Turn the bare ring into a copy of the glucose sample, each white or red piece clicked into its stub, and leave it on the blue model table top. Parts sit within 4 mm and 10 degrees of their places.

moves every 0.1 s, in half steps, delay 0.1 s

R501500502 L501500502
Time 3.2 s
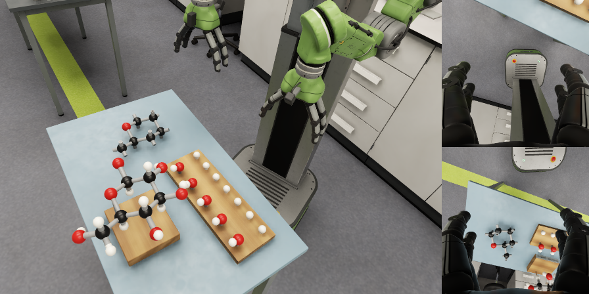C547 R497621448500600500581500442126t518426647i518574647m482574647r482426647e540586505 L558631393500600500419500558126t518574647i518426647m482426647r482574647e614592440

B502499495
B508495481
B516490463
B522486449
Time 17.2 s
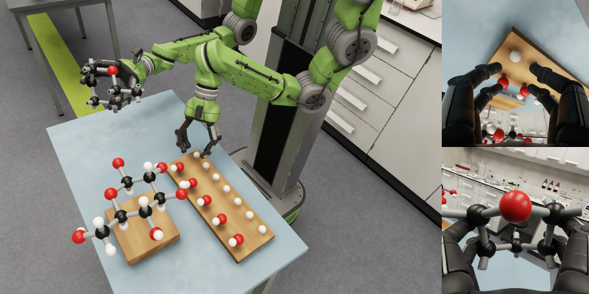C547 R432632416443494418423468556094t518443646i518553646m482553646r482449646e530629513 L498662394487591460596500470039t518527646i518473647m482473647r482527647e578632428

Ri498449492m498448492r497546493
Ri498449492m497448492r497546493
Ri497449492m497448492r497546493 Lt500499500i500501500m500501500r500499500
Ri497449492m497448492r497546493 L500516500t500494500i500507500m500507500r500493500
Ri497449492m497448492r497546493 L500538500500498500500t500488500i500512500m500512500r500488500
Ri497449492m497448492r497546493 L503536500t500488500i500512500m500512500r500488500
Ri497449492m497448492r497546493 L503518500500500500500
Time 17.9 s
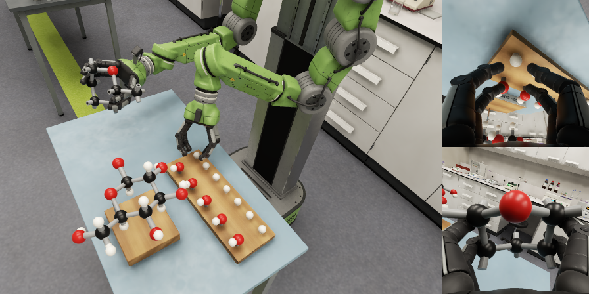C547 R432632416443494418423468556094t518443646i518553646m482553646r482449646e530629513 L498667394488591460596500471028t518521647i518478647m482478647r482522647e578633428

Ri497449492m497448492r497546493 Lt500496499i500506498m500506498r500494498
Ri497449492m497448492r497546493 L501500502t500494497i500511496m500509496r500491496
Ri497449492m497448492r497546493 Lt500492496i500514494m500511495r500489495
Ri497449492m497448492r497546493 Li500513495
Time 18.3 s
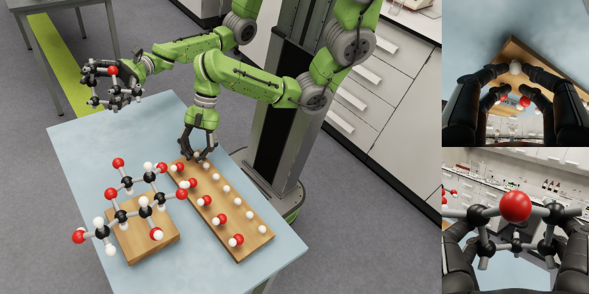C547 R432632416443494418423468556094t518443646i518553646m482553646r482449646e530629513 L498669394488591460596500471016t518515646i518484647m482488645r482512645e579633428

Ri497449492m497448492r497546493 Lt500491497i500514495m500506498r500494498
Ri497449492m497448492r497546493 Li500513495m500504499r500496499
Ri497449492m497448492r497546493
R507498499497498500500i497449492m497448492r497546493 L503496500
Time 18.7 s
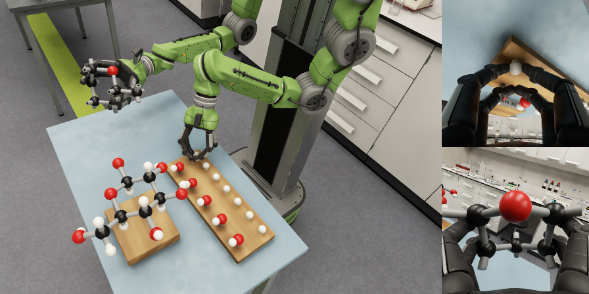C547 R432632416443494418423468556094t518443646i518553646m482553646r482449646e530629513 L498669394488591460596500471015t518515646i518485646m482494643r482506643e579633428

R511498498493492498500i497449492m497448492r497546493 L503492500
R516496497490488495500i497449492m497448492r497546493 L501482502
R516494497489484494500i497449492m497448492r497546493 L503468503503500500500
R517496495486480493500i497449492m497448492r497546493 L496452501510498499500
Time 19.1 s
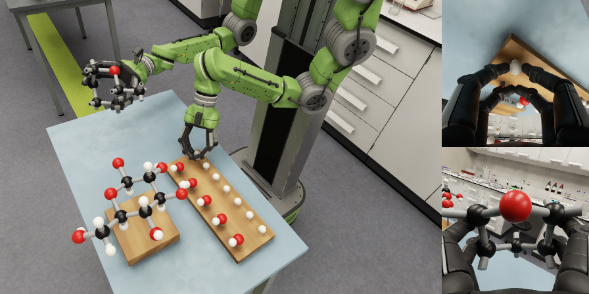C547 R434632415447491416420472553094t518443646i518553646m482553646r482449646e530630512 L498667394488591460596500471015t518515646i518485646m482494643r482506643e578633428

R520496496482476492500i497449492m497448492r497546493 L480438496519496497500
R520496496481472490500i497449492m497448492r497546493 L454428490532494494500
R520496493479470489500i497449492m497448492r497546493e489506491 L427424484542492493500e381432458
R519496494479470489500i497449492m497448492r497546493e488508492 L415426479544492493500e386406448
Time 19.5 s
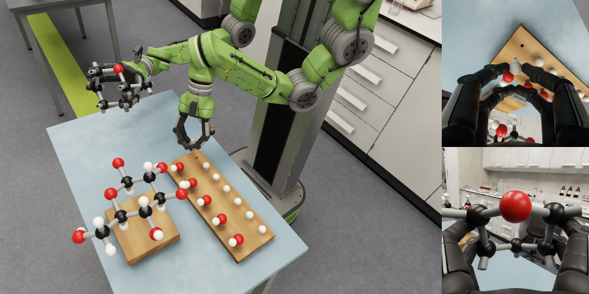C547 R438631414462483409410484541094t518443646i518553646m482553646r482449646e528631510 L493655394491596473596502474015t518515646i518485646m482494643r482506643e566629425

R517496495481472490500i497449492m497448492r497546493e486508491 L419434480543494494500e402398445
R519496494481472490500i497449492m497448492r497546493e485508492 L420436485541494496500e412398444
R520494493481472490500i497449492m497448492r497546493e482508492 L414432487540492497500e406396441
R519494494482474492500i497449492m497448492r497546493 L407426491537492497500e403396441
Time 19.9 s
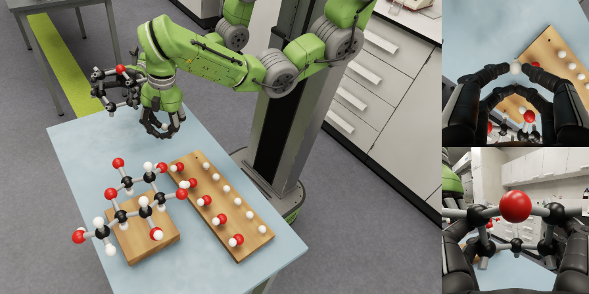C547 R443631413479472406403497522094t518443646i518553646m482553646r482449646e523633507 L474640390496600505598505480015t518515646i518485646m482494643r482506643e543607413

R517494495485478495500i497449492m497448492r497546493 L404424499533494498500e407396448
R516496497488482495500i497449492m497448492r497546493 L405422506527496500500e412396457
R516496497490484495500i497449492m497448492r497546493 L408424517520496501500e418402470
R514496498492488497500i497449492m497448492r497546493e492504497 L416428531514496501500e427414487
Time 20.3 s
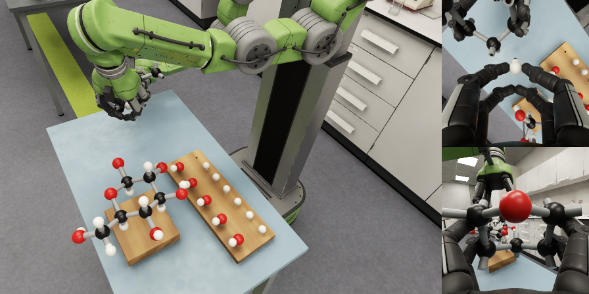C547 R447629412493462408400504506094t518443646i518553646m482553646r482449646e517634504 L453624390499595530599506486015t518515646i518485646m482494643r482506643e523583402

Ri497449492m497448492r497546493 L430442545
Ri497449492m497448492r497546493 L451464551503498503500
Ri497449492m497448492r497546493 L474496546
Ri497449492m497448492r497546493 L492518533
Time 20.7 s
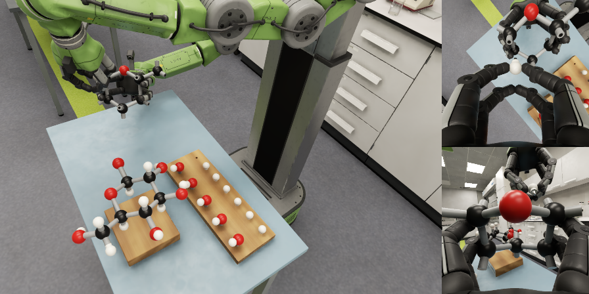C547 R448629412497458409400506500094t518443646i518553646m482553646r482449646e516634504 L437612398499593537599506488015t518515646i518485646m482494643r482506643e510568402

Ri497449492m497448492r497546493 L500516516
Ri497449492m497448492r497546493 L504504505501500502500
Ri497449492m497448492r496546493
R504498499i497449492m497448492r496546493
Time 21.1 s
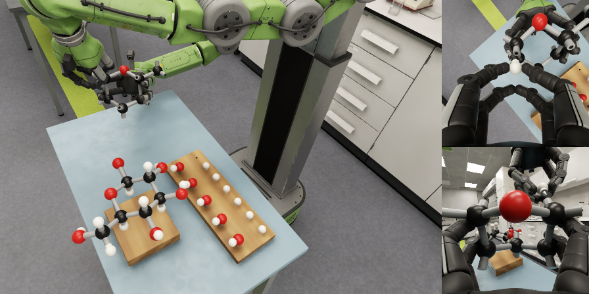C547 R448629412497458409400506500094t518443646i518553646m482553646r482449646e516634504 L436615402498593537599507488015t518515646i518485646m482494643r482506643e509571404

Ri496449492m496448492r496546493
Ri496449492m496448492r496546493
Ri496449492m496448492r496546493
R504498499i496449492m496448492r496546493 L506498500
Ri496449492m496448492r496546493
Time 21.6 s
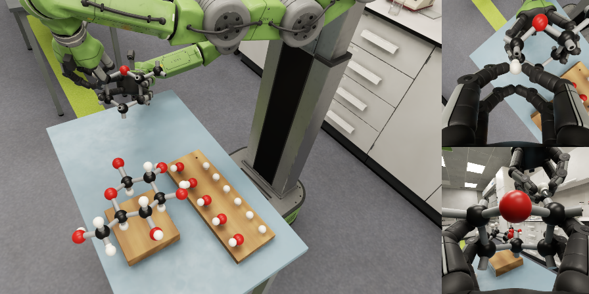C547 R448629412497458409400506500094t518443646i518553646m482553646r482449646e516634504 L436615402498593537599507488015t518515646i518485646m482494643r482506643e509571404

Ri496449492m496448492r496546493
Ri496449492m496448492r496546493
Ri496449492m496448492r496546493
Ri496449492m496448492r496546493 L504502502
Ri496449492m496448492r496546493 L505506503500502497500
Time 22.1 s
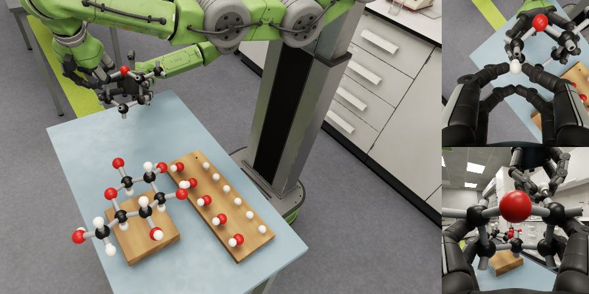C547 R449629411497458409400506500094t518443646i518553646m482553646r482449646e516634504 L436615402498593537599507488015t518515646i518485646m482494643r482506643e509571404

Ri496449492m496448492r496546493 L507506505
Ri496449492m496448492r496546493 L505504506502502499500
Ri496449492m496448492r496546493 L505504506
Ri496449492m496448492r496546493 L505504506
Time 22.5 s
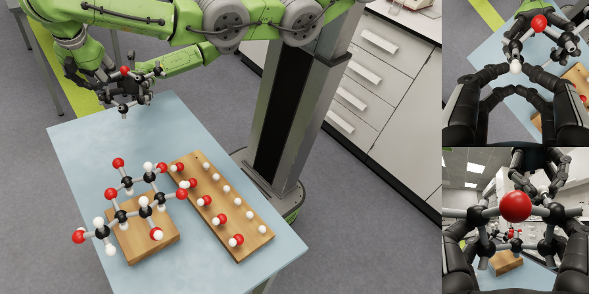C547 R449629411497458409400506500094t518443646i518553646m482553646r482449646e516634504 L436616403500593538599505487015t518515646i518485646m482494643r482506643e509571404

Ri496449492m496448492r496546493 L504504507
Ri496449492m496448492r496546493 L504504507
Ri496449492m496448492r496546493 L505504506
Ri496449492m496448492r496546493 L505504506
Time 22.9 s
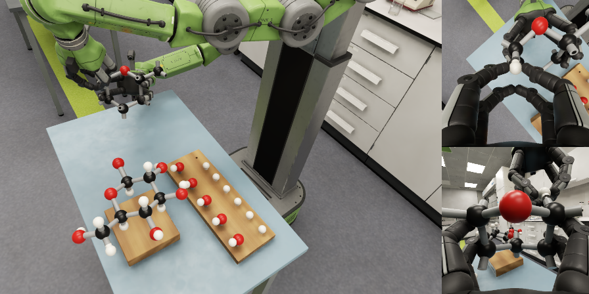C547 R449629411497458409400506500094t518443646i518553646m482553646r482449646e516634504 L436618405500593538599505487015t518515646i518485646m482494643r482506643e509572405

Ri496449492m496448492r496546493 Lt500490496i500512496
Ri496449492m496448492r496546493 L504500502
Ri496449492m496448492r496546493
Ri496449492m496448492r496546493
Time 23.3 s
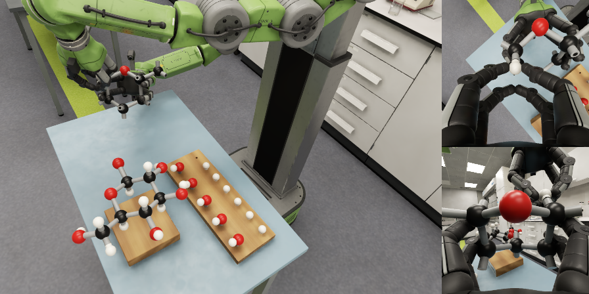C547 R449629411497458409400506500094t518443646i518553646m482553646r482449646e516634504 L436618406500593538599505487015t518515646i518484646m482494643r482506643e509573405

Ri496449492m496448492r496546493 Lt500490496i500514495m500505498r500495498
Ri496449492m496448492r496546493 L504500502t500481491i500527487m500517491r500483491
Ri496449492m496448492r496546493 L504504505t500471483i500540475m500530479r500470479
Ri496449492m496448492r496546493 L505506509t500468480i500543471m500532476r500467476
Ri496449492m496448492r496546493 L505508512i500544471m500533476
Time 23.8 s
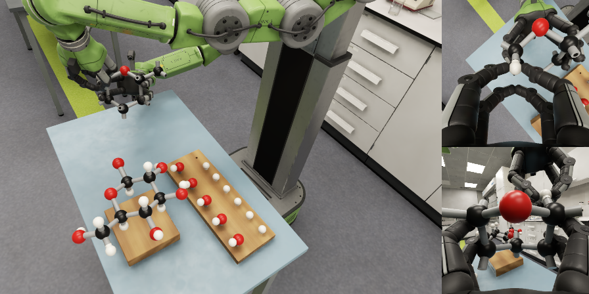C547 R449629411497458409400506500093t518443646i518553646m482553646r482449646e516634504 L436619406500593538599506487013t518514646i518485646m482495643r482505643e509574405

Ri496449492m496448492r496546493 L505512514t500469481m500532477
Ri496449492m496448492r496546493 L506516519
Ri496449492m496448492r496546493 L506518519
Rt502534499i496449492m496448492r496546493 L507518520
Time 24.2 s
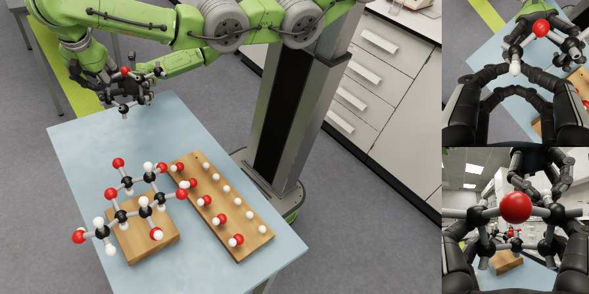C547 R449630412496458409400508501093t518443646i518553645m482553646r482449646e517634504 L436620408499593538599506487012t518513645i518485646m482495642r482505642e510576406

Ri496449492m496448492r496546493 L507516517
Rt500535499i500450492m500449492r500548492
hold
hold
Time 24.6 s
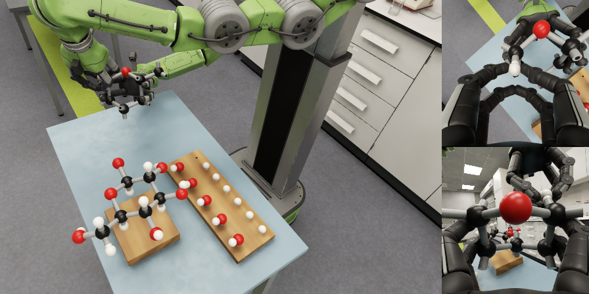C547 R449631413494458410400509502093t518443646i518552645m482554645r482450646e518635504 L436621409499593538599506487012t518513645i518484646m482495642r482505642e510577407

L507504505
L506498498
L503492492
L504490489
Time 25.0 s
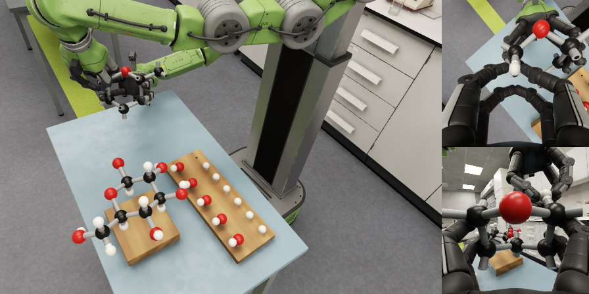C547 R449630412495458410400508501093t517443646i518552645m482554645r482450646e517634504 L436620407500592538599506487012t518513645i518485646m482495642r482505642e510575406

L504490489
L503490492
L503492495
hold
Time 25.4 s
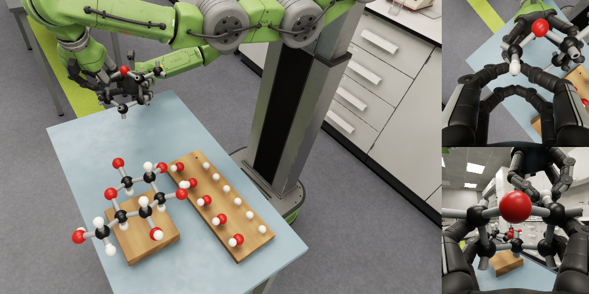C547 R448629411497458409400506500093t517443646i518552645m482554645r482450646e516634504 L436619406500592538599506487012t518513645i518485646m482495642r482505642e509574405

hold
Lt500483492i500525488m500518490r500482490
L504498499t499500500i500501500m500501500r500499500
Lt500501500i500499500m500499500r500501500
L505494496t500501500i500499500m500499500r500501500
L504484483t500501499i500499499m500499499r500501499
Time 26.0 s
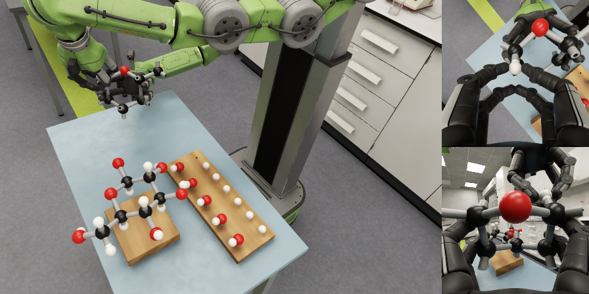C547 R449629411498459409400506500093t517443646i518552645m482554645r482450646e516634504 L436619406500593538599506487016t518515646i518483647m482493643r482506643e509574405

L508476469t500502500i500498500m500498500r500502500
L527490455498500501500t500509500i500492500m500487501r500513501
L550510445496500501500t500510501i500490501m500483503r500517503
L575532445493502501500t500508501i500492500m500484503r500516503
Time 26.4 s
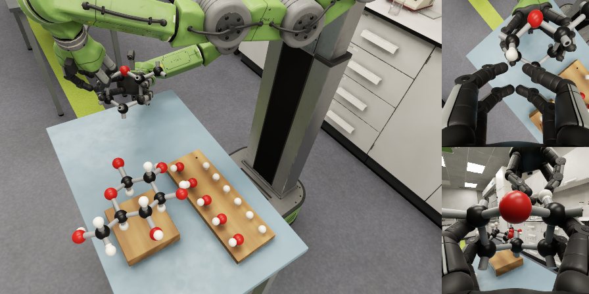C547 R448629411497458409400506500093t517443646i518552645m482554645r482450646e516634504 L438616399499593537599506487022t518519646i518480646m482490643r482510643e511572402

Re499500498 L590546454489502502500t500504501i500496500r500510502e572544501
Re500500500 L600556463481504503500m500495501e585546516
L604558470476504503500t500501500
L603560479470506502500
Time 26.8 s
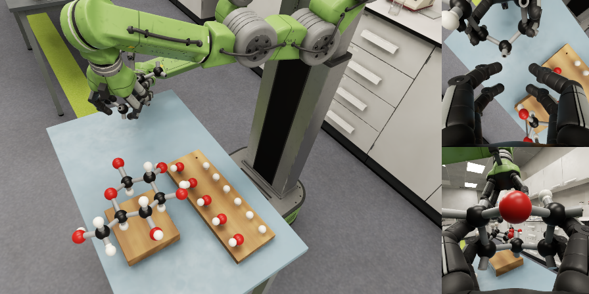C547 R449629411497459409400506500093t517443646i518552645m482554645r482450646e516634504 L457625389497596529599507485038t518527647i518473647m482474646r482526646e527582403

L603562484464506502500r500501500
L601562491460508503500
L601560497456508504500m500499500
L602564501451508505500
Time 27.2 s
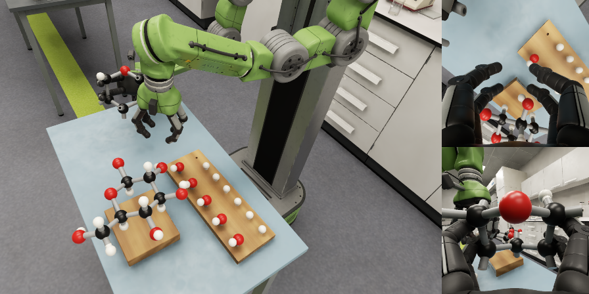C547 R449629411497458409400506500093t517443646i518552645m482554645r482450646e516634504 L479639384494600503598506480038t518527647i518473647m482473646r482527646e550598413

L599566504451508505500
L586564507459506504500
L568562507467504505500
L542556506479504503500
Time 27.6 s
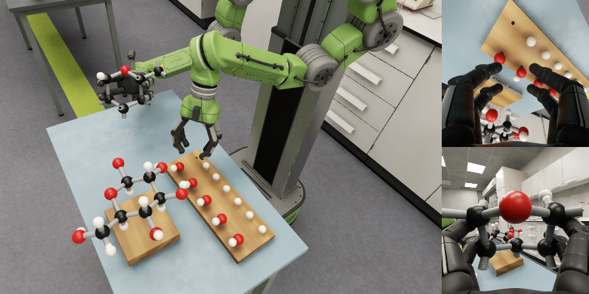C547 R449629411497458409400506500093t517443646i518552645m482554645r482450646e516634504 L499652384489595470596502473038t518527647i518473647m482473646r482527646e576612427

L522544504487502501500
L508526503
hold
hold
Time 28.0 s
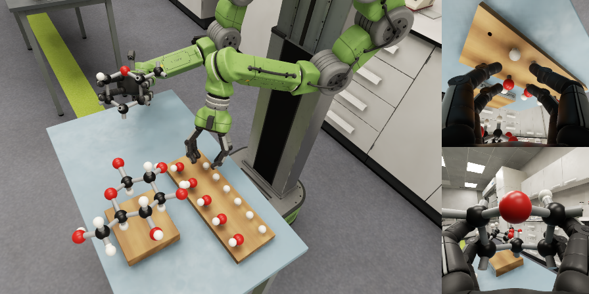C547 R449629411497459409400506500093t517443646i518552645m482554645r482450646e516634503 L505662385488591460596500471038t518527647i518473647m482473646r482527646e586616430

L504498502
L504502502t500498500i500502500m500502500r500499500
L501522502498502501500t500492500i500508500m500507500r500493500
L498540501t500488500i500512500m500511500r500489500
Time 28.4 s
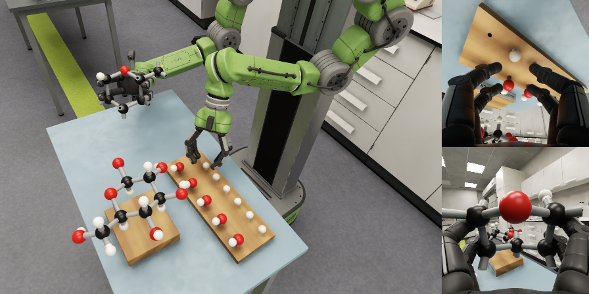C547 R449629411497458409400506500093t517443646i518552645m482554645r482450646e516634504 L505662385488591460596500471038t518527647i518473647m482473646r482527646e587616430

L501534502t500488500i500512500m500511500r500489500
L501514502t500495500i500507500m500511500r500489500
Lt500498500i500502500m500505500r500496500
Lt500500499i500500499m500505500r500496500
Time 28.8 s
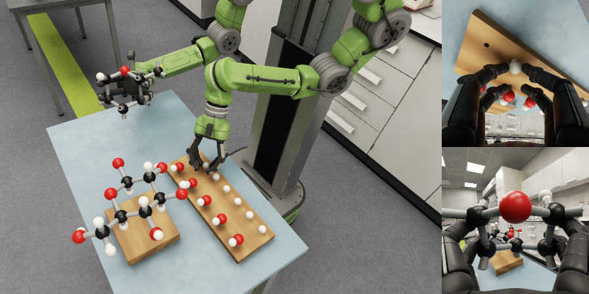C547 R449629411497459409400506500093t517443646i518552645m482554645r482450646e516634504 L505669385487590459595500470016t518516647i518483647m482484647r482515646e587618430

Lt500495499i500506498m500503499r500498499
Lt500492497i500512496m500507497r500493497
Lt500489496i500516494m500510495r500489495
Lr500491496
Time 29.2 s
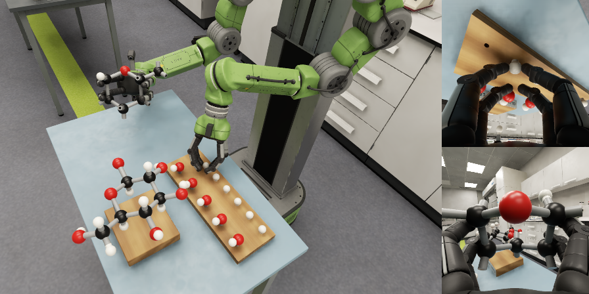C547 R449629411497459409400506500093t517443646i518552645m482554645r482450646e516634503 L505669385487590459595500470015t518515647i518484647m482490646r482511645e587618430

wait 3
L500502500
hold
hold
R498496501 L500498500
R497494503500500497500 L500492500
